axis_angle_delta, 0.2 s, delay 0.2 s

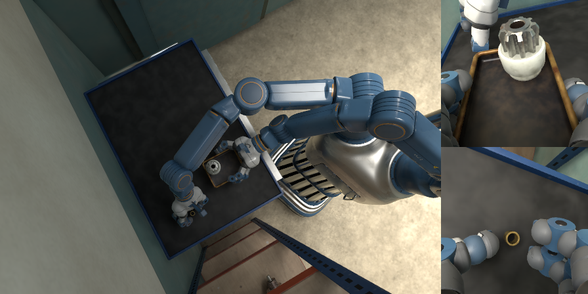R 628 -315 40, 27 46 -85, 96 -11 25, 27, tips 0 -26 108, 15 24 109, -15 24 109. L 431 -339 69, 88 -25 -41, -33 -94 -13, 86, tips 0 55 116, 15 -49 118, -15 -58 117. Camera 529 -286 1087, -12 -11 -99, -69 73 1

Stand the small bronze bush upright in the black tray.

right position: 0.1 0.1 -0.2; rotation: 0.00 0.02 -1.00 1.5; gripper: 2.7; thumb: 0.0 0.0 0.0; index: 0.0 0.1 0.0; middle: 0.0 0.0 0.0
left position: 0.0 0.0 -0.1; rotation: -0.86 -0.48 0.18 0.5; gripper: 7.2; thumb: 0.0 -0.2 0.0; index: 0.0 -0.3 0.0; middle: 0.1 0.6 0.1
